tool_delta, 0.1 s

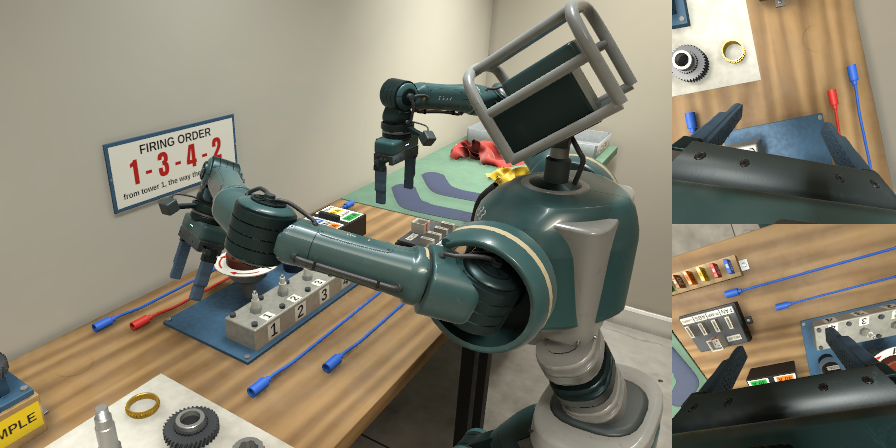R 128 410 1168, 0 100 0, -59 0 -81, 110. L -281 499 917, -33 89 -30, -52 9 85, 110. Base. Camera 1466, 0 39 92, 100 1 0

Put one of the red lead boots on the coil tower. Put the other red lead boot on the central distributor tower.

R501500500500500500500 L500499499500500500500 B541492506
